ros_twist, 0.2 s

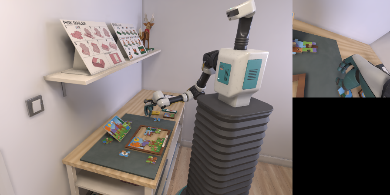R 323 -495 74, 1 -1 -100, 23 -97 1, 20, tips 15 29 124, 24 64 126, 6 64 125, -9 40 66, -22 39 59. Base. Camera 784 775 742, -31 -88 -36, -95 32 1

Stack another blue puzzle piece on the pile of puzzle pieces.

twist: {linear: {x: -0.175, y: 0.013, z: -0.002}, angular: {x: 0.01, y: -0.01, z: -1.44}}
gripper: {position: 0.020}
thumb: {thumb_x: 0.000, thumb_y: 0.000, thumb_z: 0.000}
index: {index_x: 0.000, index_y: 0.000, index_z: 0.000}
middle: {middle_x: 0.000, middle_y: 0.000, middle_z: 0.000}
ring: {ring_x: 0.000, ring_y: 0.000, ring_z: 0.000}
little: {little_x: 0.000, little_y: 0.000, little_z: 0.000}
cmd_vel: {linear: {x: 0.000, y: 0.000}, angular: {z: 0.00}}
